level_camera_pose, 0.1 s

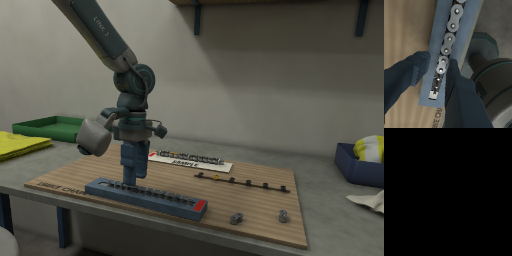R -142 276 605, -3 100 -5, -36 -6 -93, 30. Base. Camera 345, 1 22 98, 100 -5 0
R465569401497600495464494407030 B500500500

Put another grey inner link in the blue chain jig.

R472563400496600495452494413030
